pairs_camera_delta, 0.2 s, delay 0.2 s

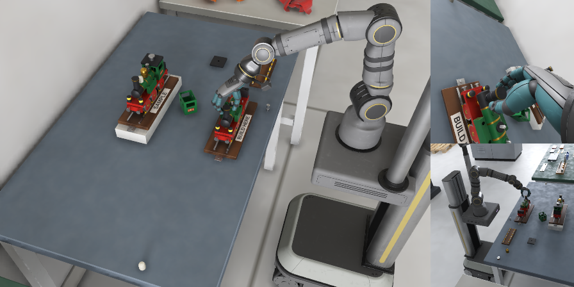R 37 -107 1336, 1 67 74, -98 16 -13, 28, tips 13 19 105, 20 60 106, 6 59 105. Base. Camera 1061, -1 -68 -74

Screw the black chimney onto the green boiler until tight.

position x=-3 y=-1 z=-4 rotation rx=-0.8 ry=-36.4 rz=-39.1 grip=+1 thumb thumb_x=+0 thumb_y=+0 thumb_z=+0 index index_x=+0 index_y=+0 index_z=+0 middle middle_x=+0 middle_y=-1 middle_z=+0 | base forward=+0 left=+0 turn_left=+0.0
